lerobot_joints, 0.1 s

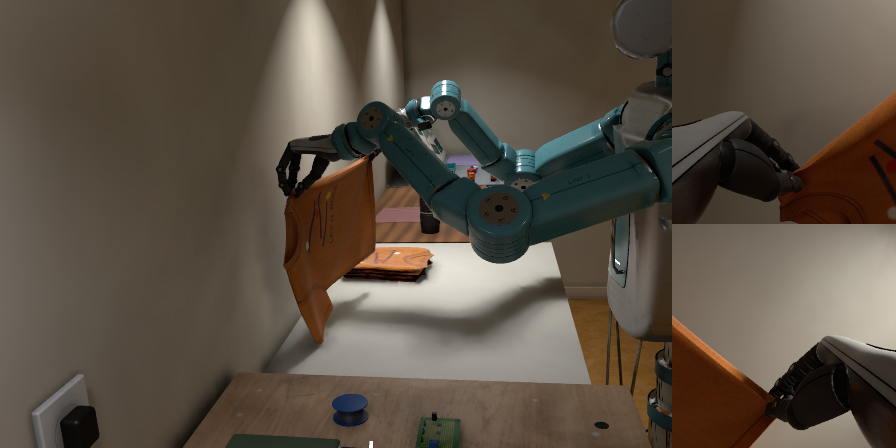R joints 63 18 -26 98 5 -84 31, 671 -215 347, 49 -7 -87, 86 -12 50, 0, tips 15 37 125, 21 50 125, 4 49 125. L joints 76 23 -42 80 26 -63 31, 723 161 347, 50 -7 -87, -86 12 -50, 0, tips 16 -38 125, 22 -53 126, 2 -50 125. Torso joints 312. Base. Camera 277 1377 609, 28 -93 -25, -96 -27 -7
{"right_j1.pos": 63.1, "right_j2.pos": 18.2, "right_j3.pos": -25.7, "right_j4.pos": 98.1, "right_j5.pos": 5.1, "right_j6.pos": -83.8, "right_j7.pos": 31.2, "right_grip.pos": 0, "right_thumb_x.pos": 15.4, "right_thumb_y.pos": 36.6, "right_thumb_z.pos": 124.7, "right_index_x.pos": 21.1, "right_index_y.pos": 50.2, "right_index_z.pos": 125.3, "right_middle_x.pos": 4.2, "right_middle_y.pos": 49.2, "right_middle_z.pos": 124.6, "left_j1.pos": 75.8, "left_j2.pos": 22.9, "left_j3.pos": -42.3, "left_j4.pos": 80.4, "left_j5.pos": 26.2, "left_j6.pos": -63.2, "left_j7.pos": 30.6, "left_grip.pos": 0, "left_thumb_x.pos": 15.6, "left_thumb_y.pos": -38.2, "left_thumb_z.pos": 125.3, "left_index_x.pos": 21.8, "left_index_y.pos": -52.8, "left_index_z.pos": 126.3, "left_middle_x.pos": 1.9, "left_middle_y.pos": -49.8, "left_middle_z.pos": 125.2, "t1.pos": 312.0, "forward.pos": 0.0, "left.pos": 0.0, "turn_left.pos": 0.0}

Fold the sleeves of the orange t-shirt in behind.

{"right_j1.pos": 59.8, "right_j2.pos": 19.1, "right_j3.pos": -25.6, "right_j4.pos": 102.9, "right_j5.pos": 4.5, "right_j6.pos": -85.7, "right_j7.pos": 32.2, "right_grip.pos": 0, "right_thumb_x.pos": 20.1, "right_thumb_y.pos": 76.6, "right_thumb_z.pos": 103.1, "right_index_x.pos": 18.3, "right_index_y.pos": 24.5, "right_index_z.pos": 111.1, "right_middle_x.pos": 5.1, "right_middle_y.pos": 37.9, "right_middle_z.pos": 117.7, "left_j1.pos": 72.7, "left_j2.pos": 25.1, "left_j3.pos": -41.8, "left_j4.pos": 86.0, "left_j5.pos": 25.6, "left_j6.pos": -65.0, "left_j7.pos": 32.4, "left_grip.pos": 0, "left_thumb_x.pos": 20.3, "left_thumb_y.pos": -80.9, "left_thumb_z.pos": 101.4, "left_index_x.pos": 17.8, "left_index_y.pos": -23.6, "left_index_z.pos": 110.3, "left_middle_x.pos": 5.6, "left_middle_y.pos": -36.8, "left_middle_z.pos": 117.6, "t1.pos": 312.0, "forward.pos": 0.0, "left.pos": 0.2, "turn_left.pos": 0.0}
